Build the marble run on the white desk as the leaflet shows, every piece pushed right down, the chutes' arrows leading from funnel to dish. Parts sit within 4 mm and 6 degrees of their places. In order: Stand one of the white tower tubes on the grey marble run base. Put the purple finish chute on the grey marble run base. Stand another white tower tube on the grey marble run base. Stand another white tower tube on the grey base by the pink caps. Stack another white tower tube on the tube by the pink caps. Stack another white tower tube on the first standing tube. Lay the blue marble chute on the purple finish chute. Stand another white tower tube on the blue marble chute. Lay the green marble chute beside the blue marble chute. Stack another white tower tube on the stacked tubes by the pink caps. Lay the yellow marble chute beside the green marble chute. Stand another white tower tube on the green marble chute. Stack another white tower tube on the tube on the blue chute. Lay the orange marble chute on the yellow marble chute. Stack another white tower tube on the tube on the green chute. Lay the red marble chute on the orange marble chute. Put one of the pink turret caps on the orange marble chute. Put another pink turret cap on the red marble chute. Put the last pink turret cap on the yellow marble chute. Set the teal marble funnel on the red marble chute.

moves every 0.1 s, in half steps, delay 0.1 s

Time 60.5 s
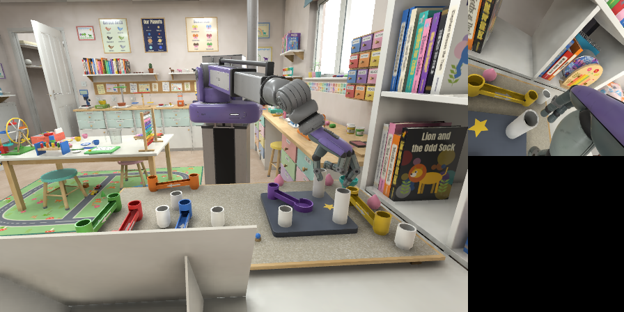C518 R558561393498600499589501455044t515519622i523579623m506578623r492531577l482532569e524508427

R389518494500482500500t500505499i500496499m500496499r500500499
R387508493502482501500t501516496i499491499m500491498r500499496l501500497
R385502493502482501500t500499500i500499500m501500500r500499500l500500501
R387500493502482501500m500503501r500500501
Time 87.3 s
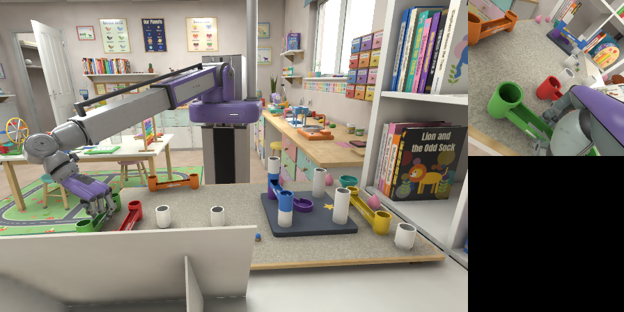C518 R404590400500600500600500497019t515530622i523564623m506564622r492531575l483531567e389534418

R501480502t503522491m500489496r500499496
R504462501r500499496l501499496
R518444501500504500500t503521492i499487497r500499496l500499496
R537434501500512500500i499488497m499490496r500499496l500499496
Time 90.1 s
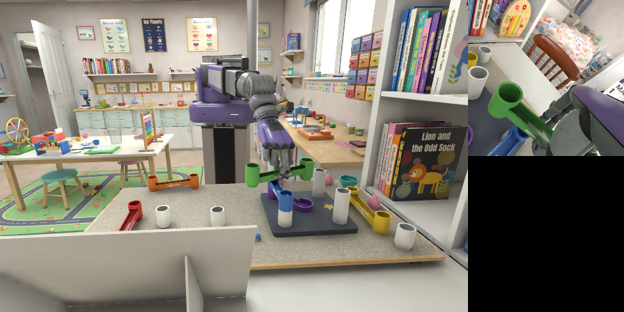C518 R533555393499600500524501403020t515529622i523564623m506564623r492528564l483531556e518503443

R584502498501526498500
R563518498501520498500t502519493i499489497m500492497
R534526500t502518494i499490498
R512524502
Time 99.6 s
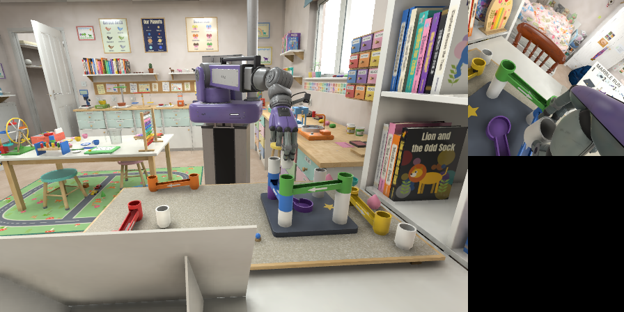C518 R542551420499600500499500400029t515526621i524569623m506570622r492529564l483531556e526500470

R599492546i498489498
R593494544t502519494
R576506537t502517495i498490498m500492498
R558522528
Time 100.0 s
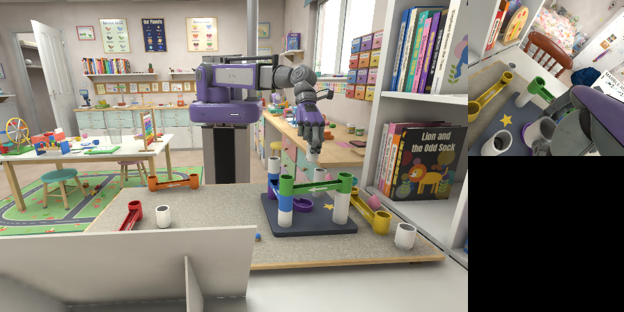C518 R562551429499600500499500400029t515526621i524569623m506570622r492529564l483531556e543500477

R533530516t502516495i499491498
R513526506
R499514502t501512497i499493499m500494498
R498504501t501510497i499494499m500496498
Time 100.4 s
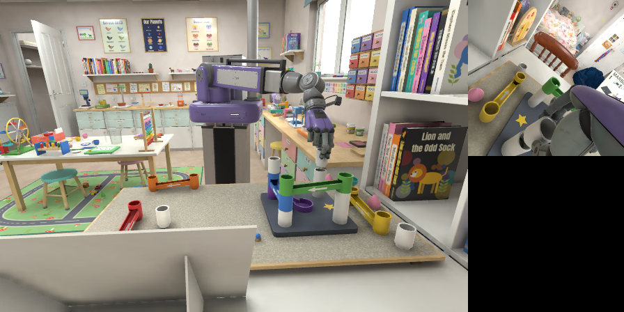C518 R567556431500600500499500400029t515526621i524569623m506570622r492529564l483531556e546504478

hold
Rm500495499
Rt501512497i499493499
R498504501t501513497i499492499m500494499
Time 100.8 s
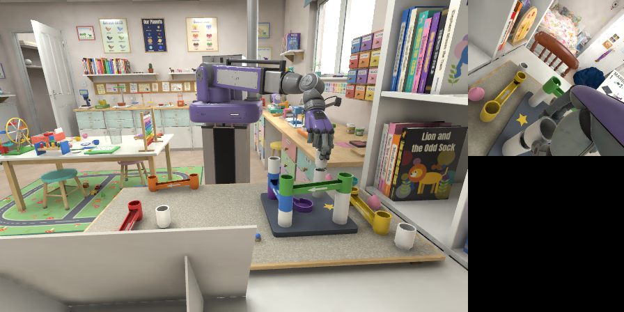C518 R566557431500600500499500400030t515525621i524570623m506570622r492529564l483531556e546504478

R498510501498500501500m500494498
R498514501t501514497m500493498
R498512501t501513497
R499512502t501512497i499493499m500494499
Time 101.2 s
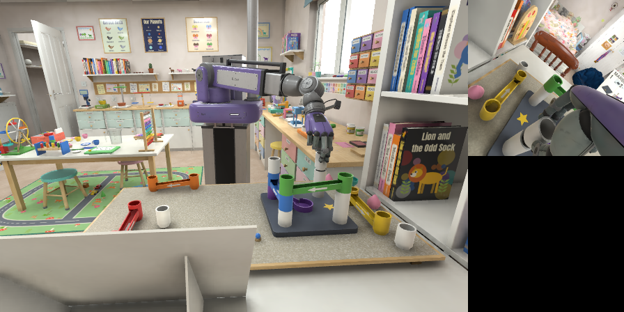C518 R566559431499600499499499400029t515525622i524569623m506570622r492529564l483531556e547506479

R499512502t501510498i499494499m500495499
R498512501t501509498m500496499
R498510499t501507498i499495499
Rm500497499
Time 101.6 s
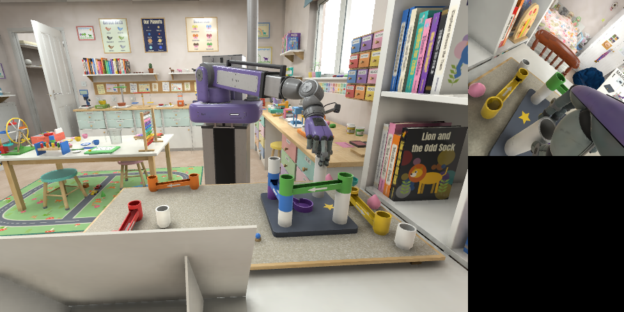C518 R566562431499600499499499400030t515525622i524569623m506570623r492529564l483531556e547509479

R498504501t501508498l501500501
Rt501512497i499494499m500495498
Rt502517496i499491499m500493498
Rt501513497i499493499m500494498l500500501
R498500499t500504499i500498499m500498499r500500499l500500501
R498498499t500499500i500501500m500501500r500500499l500500499
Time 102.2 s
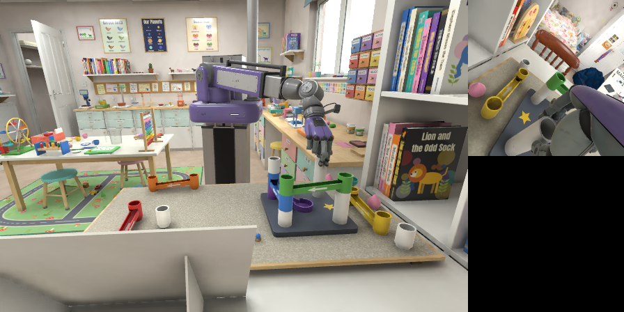C518 R566562432499600499499499400029t515525622i524569623m506570622r492529564l483531557e547509479

R498498501t500499500r500500499l501500500
R498498501t500499500i500501500m500501500r499500500
Rt500499500i500501500m500501500r500500501
Rt500497500i500503500m500503500
Rt500495500i500504500m500504500
Rt500497500i500504500r500500502l500500502
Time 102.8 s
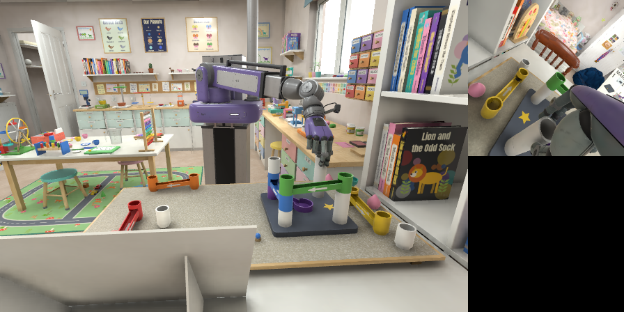C518 R566562431499600499499499400036t515522622i524572623m506573622r493529565l483531556e547509479

Rr499501505l499500508
R498496501r499501505l499500506
R498482501t500496500i500504499m500504500l499501509
R500466500m500505500r500501503l500501506
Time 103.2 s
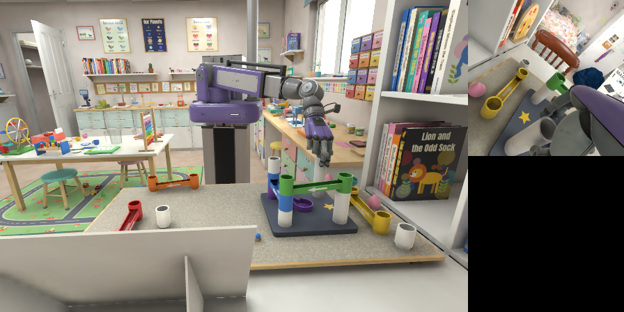C518 R566561432499600499499499400041t514519622i524576623m506576622r492530570l482531562e546508479

R502448499i500504500r500501503l500501504
R512442495t501498500r499501503l501501502
R536474486500498500500r499501503l500501502
R557518475500496500500r499501503l500501502
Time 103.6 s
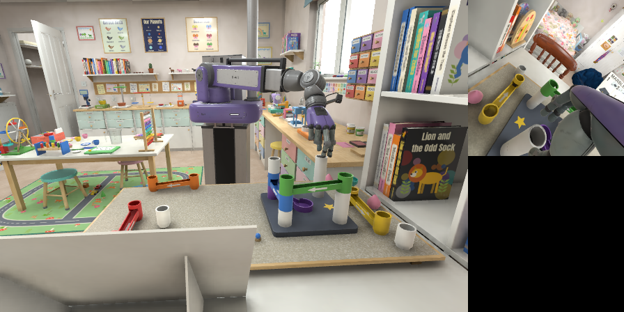C518 R567552431499600499499499400050t515516622i524580623m506580623r492531574l482532567e547501478

R562548475501496498500l500501502
R559560478501496498500r500500502
R555566483501494498500l501500501
R550570486501494498500
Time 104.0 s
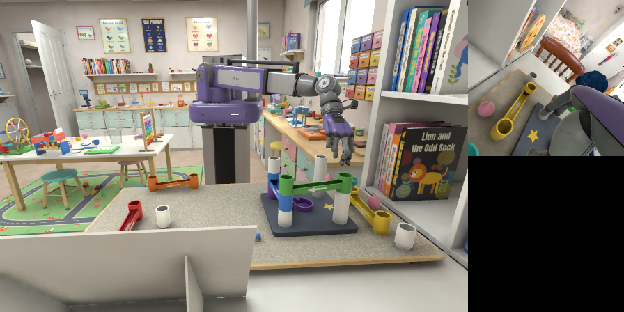C518 R582562425499600500502500400050t515515622i524580623m506580623r491532577l481533569e561511471

R536564490500496500500l501500501
R523554494500496500500
R511540499
R502526501
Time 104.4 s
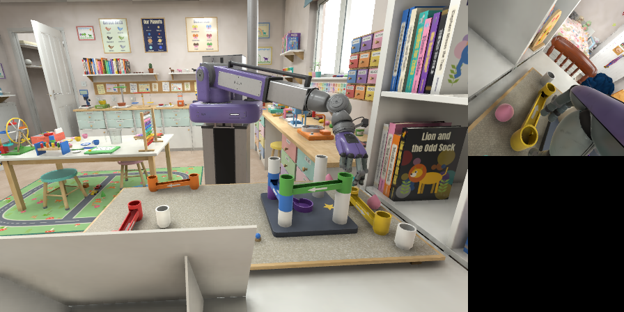C518 R589575423499600500505500400050t515515622i524580623m506580623r491532578l482532570e566519468

R498512501
hold
hold
R500514500t500501500i499499500m500499500
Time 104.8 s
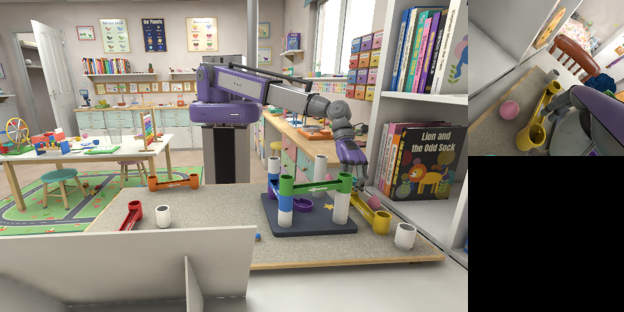C518 R589578423499600500506500400050t515515622i524580623m506580623r491531578l482532570e567523468

R500528500t500504500i499495500m500495500
R500526500t500508500i500492500m500492500
R498514499t500510500i500489500m500490500
R498504499t500508500i500489500m500489500
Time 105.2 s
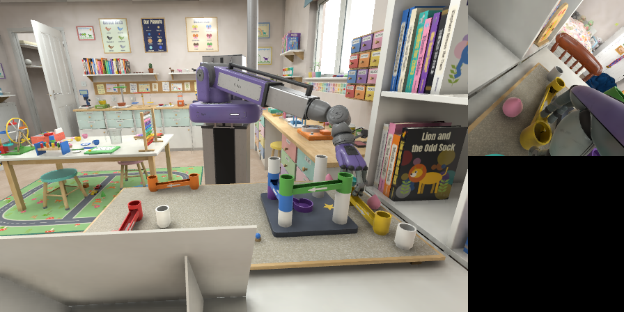C518 R590583423499600500506500400039t515520622i524574623m506574623r491531578l482532570e567527468

R498500501t500505500i500494500m500496500
Rt500502499
Rt501515495i499492498m500494497r500499497l501499498
Rt503526490i498485496m500488495r500499496l501499496
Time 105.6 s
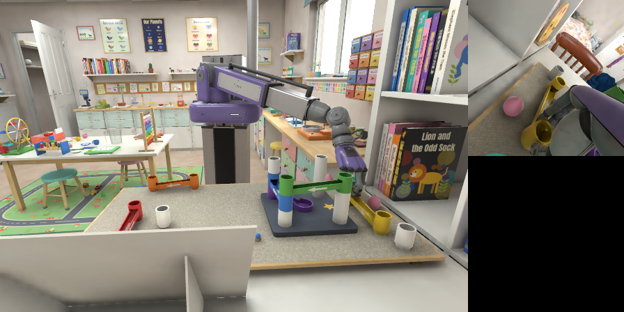C518 R590584423499600500506500400031t515523622i524569623m506570623r491531578l482532570e567527468

Rt503529489i498483496m499486495r500499496l502499496
Rt503530489i498482496m499485495r500499496l502500496
Rr500499496l502500496
Ri497482495r500499496l501499496
Rt503530488r500499496l500499496
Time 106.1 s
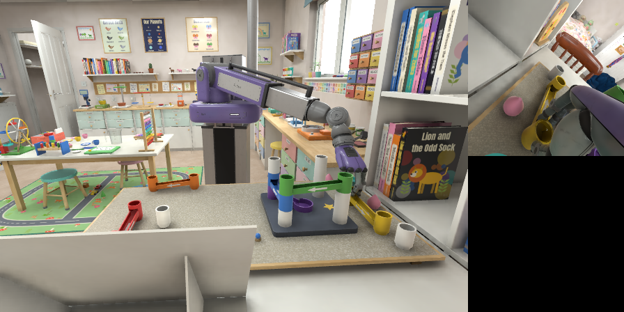C518 R590584423499600500506500400028t515525622i525567623m506568622r491530573l483531564e567527468

Rr500499496l500499496
Rt504530488i497484496r500499496
R498496499r500499496l501500498
R498480499i497483496r500500496
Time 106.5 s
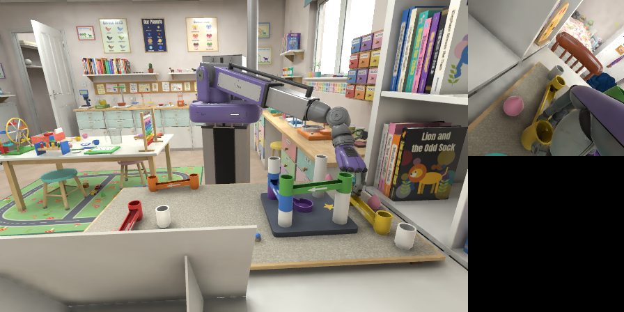C518 R590584423499600500506500400028t515525622i524567623m506568622r492529568l483530559e567527468

R498460501
R495436503i498482495r500500497l500501499
R491420503t503528489r500500497
R481404507t503527490i498483496m500486495r500500497
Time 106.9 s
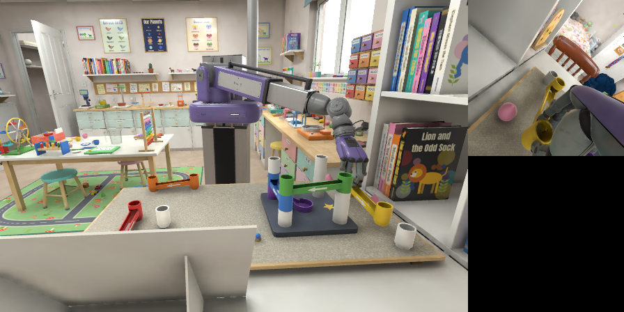C518 R589574423500600500506500400028t515525621i524567623m505568623r492528566l484531557e566521468

R472398508
R461398511
R452400515
R440410520t503526491m500487495
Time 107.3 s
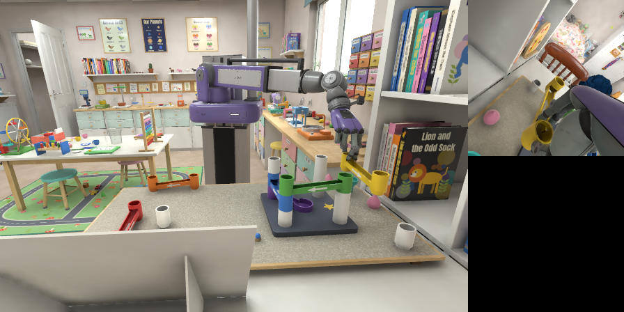C518 R583553425500600500506500400028t515525622i524567623m506568623r492528565l483531556e561503471

R432422524i497484496
R432446524t503525491
R441470522
R464500514
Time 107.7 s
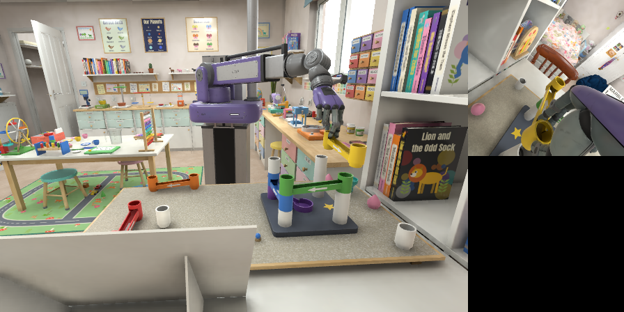C518 R568538430500600500506500400028t515525622i524567623m506568623r492528565l483531556e546489477

R486516506
R496514501
R498504499
hold
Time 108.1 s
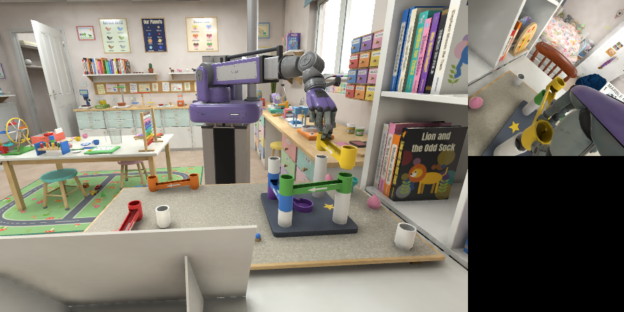C518 R566541431500600500506500400028t515525622i524567623m506568623r492528565l483531556e545491478

hold
R499510502498502499500
R499518504497502497500
R499516504497502497500
R498510501
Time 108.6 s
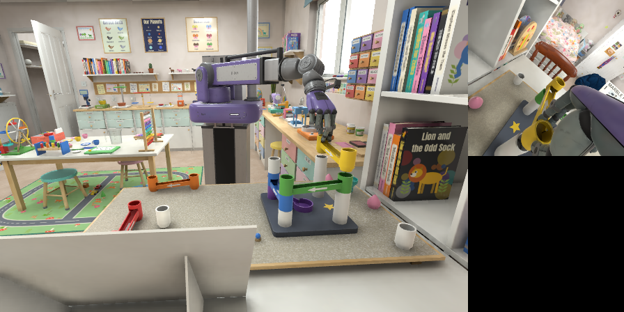C518 R566543431500600499505499400028t515525622i524567623m506568623r492528565l483531556e545493478

R498510499
R498512499
R498512501
R498510501
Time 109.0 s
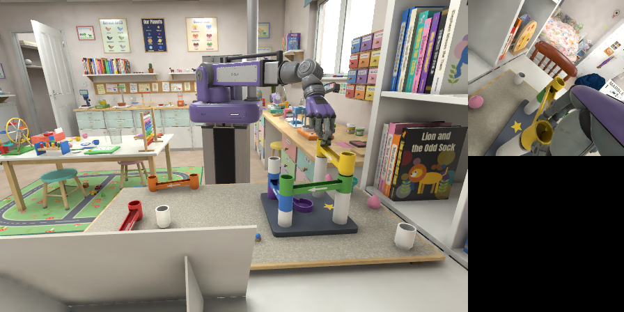C518 R566546431501600499504499400028t515525622i524567623m506568623r492528565l483531556e544497479

R499510502
R499510502
hold
hold
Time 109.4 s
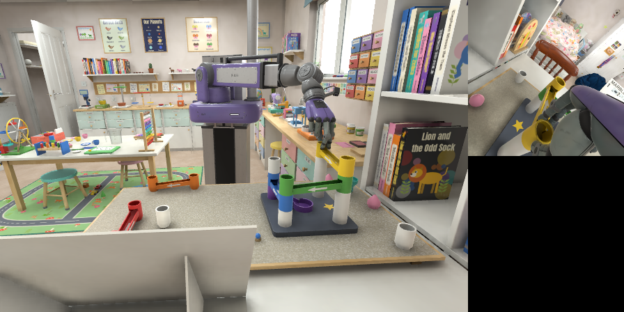C518 R567548431501600498505498400028t515525622i524567623m506568623r492528565l483531556e545498479

R498504499t503527490
hold
Rt502521493i498487497m500490496
R498500501t501507498i499496499m500496499r500500499
R498498501t500499500i500501500m500501500r500500499l500500499
R498498501r499500500l500500499
Ri500501500m500501500r499500500l500500501
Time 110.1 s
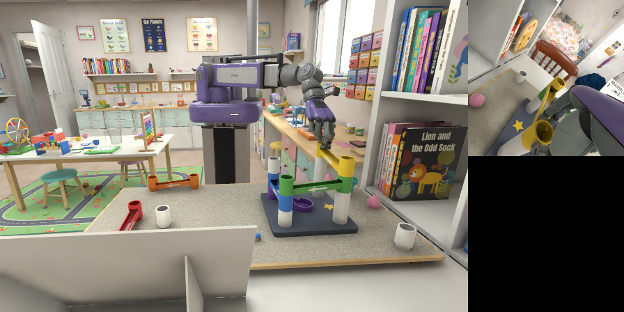C518 R567548431501600498505498400032t515523622i524569623m506570623r492528564l483531555e545498479

Rt500499500m500501500r500500501l500500501
Rt500498500i500503500m500503500r501500500
Rt500494500i500508500m500507500r500500503l500500502
Rt500495500r500501505l500500508
Rt500498500i500504499m500503500r500501505l500500510
R498494499t500501500i500500499r500501504l500500507
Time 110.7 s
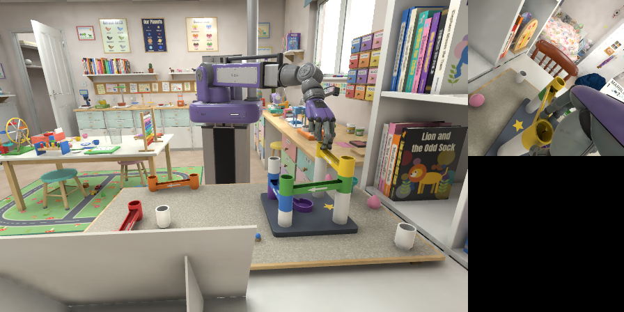C518 R566548431501600498505498400044t515518622i524577623m506577623r492529569l483531560e544498479

R498480499t500498500i500502500m500503500r500501503l500500503
R501464498t500497500i500503500r499501503l500500504
R510454482r499501503l500500504
R518458461500498500500r500501503
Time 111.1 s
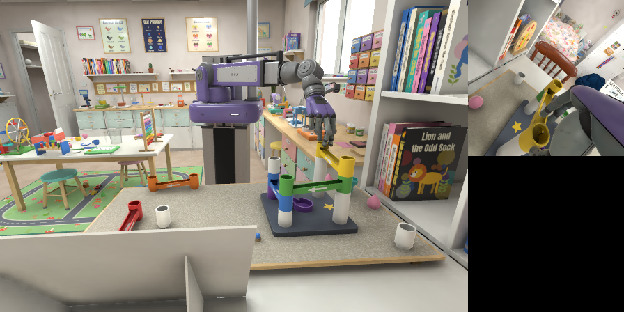C518 R567543431501600498505498400048t515516622i524579623m506579623r492530574l482531566e546493477

R531484438500496500500r500501503l500501502
R540516422500494500500l500501502
R544530415500494500500
R544532415500494500500l500501502
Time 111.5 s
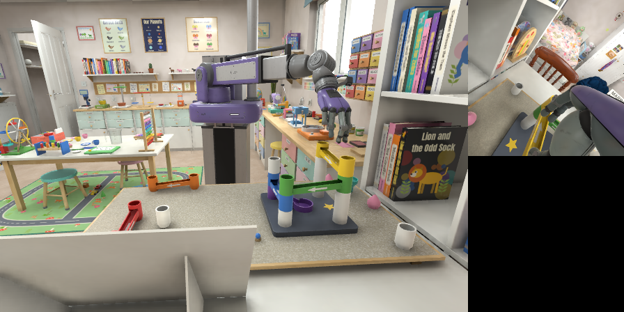C518 R574542417500600499508499400049t515515622i524580623m506580623r491531578l482531569e553493462

R544536415
R544540417500496500500
R540544420500494500500
R538548422499494498500
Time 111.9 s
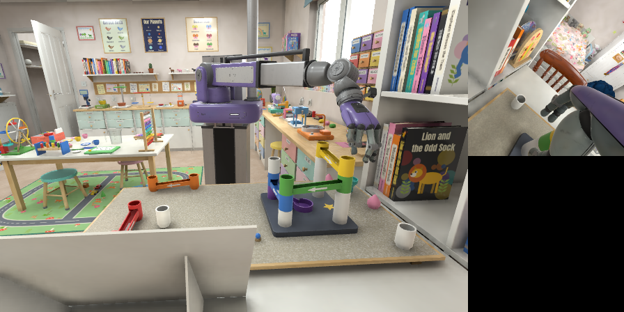C518 R584550398499600500511500401049t515515622i524580623m506580623r491531578l482532570e563500443

R536552423499496498500
R537552424498496499500
R538558428498496499500
R534562435498496499500
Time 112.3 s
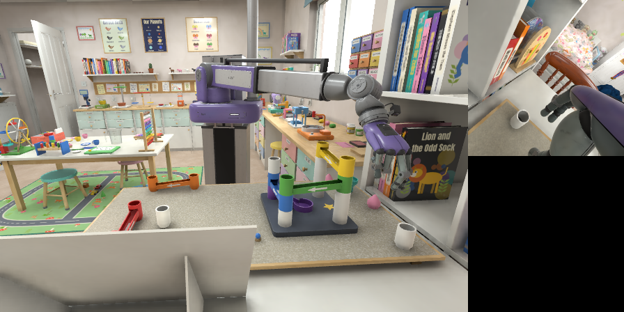C518 R593562381500600500515500401049t515515622i524580623m506580623r491531578l482532570e571511427

R523564452
R513560470498498499500
R505546489
R501530498
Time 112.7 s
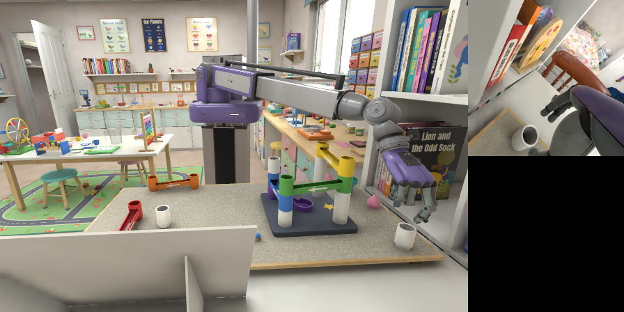C518 R597575372499600500517500401049t515515622i524580623m506580623r491531578l482532570e575522419

R498514501
R498504501
hold
hold
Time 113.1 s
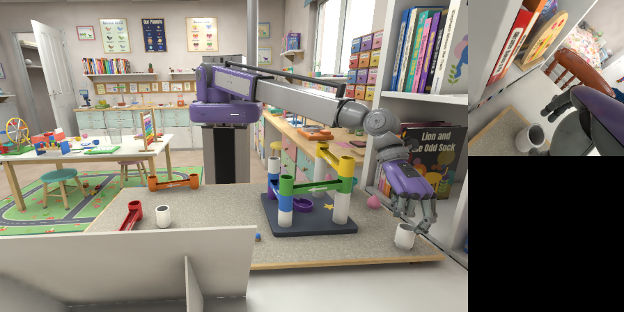C518 R597579372500600500517500401049t515515622i524580623m506580623r491531578l482532570e575524419

R499510504
R499522504t500501500i500498500m500498500
R499526502t500500501i500499500m500499500
R499524502501500498500t501507499i500496500m500496499r500499498l501500499
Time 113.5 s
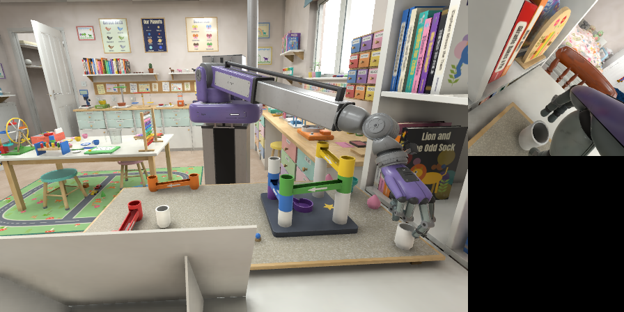C518 R597582372500600500517500401048t515516622i524579623m506579623r491531578l482532570e575526419

R498520501t500501500i500499500m500499500r500500499l500500501
R498512501t500503500i500496500m500496500
R498504501t500504500i500495500m500496500
Rt500508500m500495500
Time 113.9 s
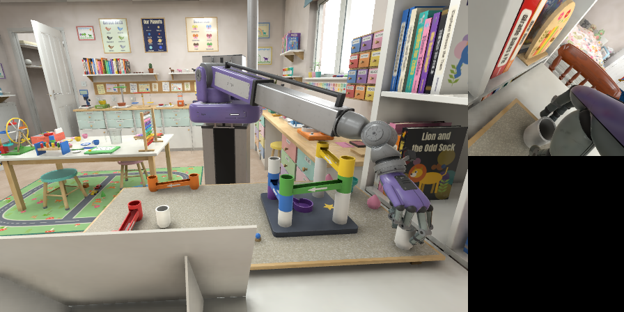C518 R597586372500600500517500401040t515520622i524574623m506575623r491531578l481532571e574531419

Rt500503500i500496500m500495500
Rt500503500i500496500m500496500
Rt500503500i500496500m500496500
Rt501511497i499496499m500496498r500499498l501500499
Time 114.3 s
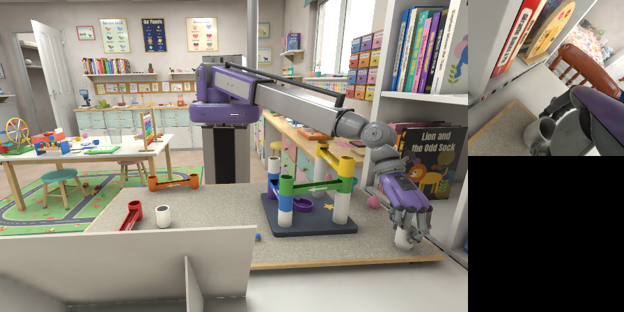C518 R597586372500600500517500401032t515523622i524571623m506570623r491532578l481532571e574531419

Rt502523492i499491498m500491496r500499496l502500497
Rt503528489i498488497m500488495l502499496
R499494502t502524491m500488496r500499496l502499496
R499480502t502524491i498486497m500487496r500499496l502499496
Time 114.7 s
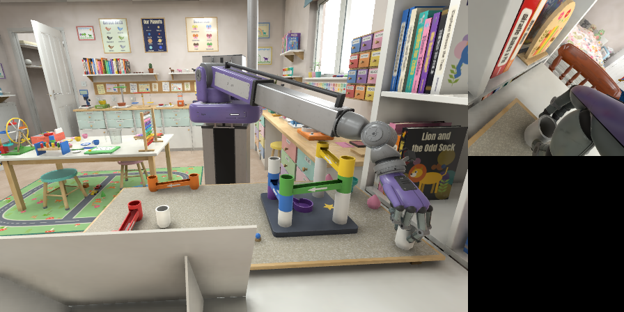C518 R597586372500600500517500401028t516527621i524571623m506570622r492531575l483531567e574531419

R496460501r500499496l501499496
R480442496t502523492r500499496l501499496
R463432491t502521493i499488498m500488497r500499496l501500496
R443430489t501520493m500489496r500499496
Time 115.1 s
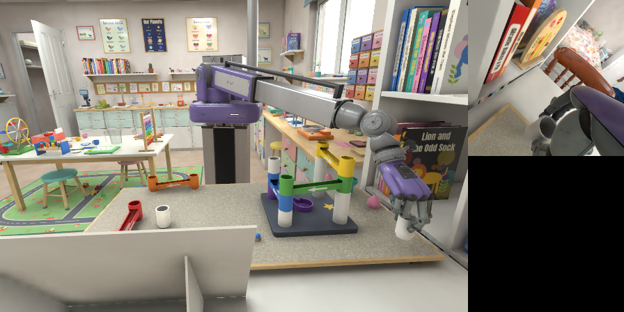C518 R595577371500600500517500401028t516526621i524570623m506569622r492529571l483530562e573524419

R424432490t501519494i499489498m500490497r500499496
R412434495t501517495i498490498m500491497r500499496l500501498
R411438505t501515495i498492498m500492497r500500496
R410440515t501515496l500501498
